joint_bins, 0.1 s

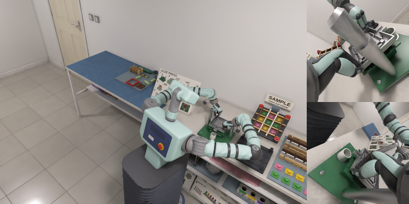R joints 82 74 -61 102 143 -77 -40, 509 -182 105, 9 2 -100, -18 98 1, 0, tips 13 35 104, 14 44 105, 5 38 53. L joints 97 34 -66 72 121 -72 -6, 594 -38 106, -1 1 -100, -18 98 1, 0, tips 13 -35 104, 14 -44 105, 5 -38 53. Torso joints 155. Base. Camera -670 -684 1240, 53 59 -61, 76 -65 3

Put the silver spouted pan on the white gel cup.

129 127 127 126 131 124 128 2 128 128 128 128 128 128 128 128 128 128 127 127 127 128 128 130 0 128 128 128 128 128 128 128 128 128 128 128 128 128
